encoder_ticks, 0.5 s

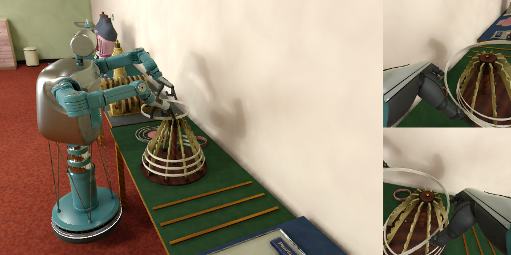R joints 119 63 -102 108 -96 55 -122, 550 -242 346, 0 34 -94, 100 -2 -1, 69, tips 16 -8 123, 16 107 123, 6 43 74. L joints 113 28 -95 102 69 -64 88, 554 14 346, -1 -34 -94, -100 1 1, 70, tips 15 9 123, 15 -108 123, 6 -43 75. Torso joints 278. Base. Camera 658 -1591 950, 3 90 -44, 100 -1 4
3402,2763,882,3281,951,2671,656,69,16,-8,123,16,107,123,6,43,74,3332,2362,969,3207,2838,1323,3052,70,15,9,123,15,-108,123,6,-43,75,278,0,0,2048

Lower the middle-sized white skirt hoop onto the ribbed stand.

3257,2728,838,3116,947,2501,526,65,19,-7,124,17,104,125,6,44,75,3202,2231,910,3010,2729,1440,3049,67,18,8,123,18,-110,121,6,-43,75,279,0,0,2048
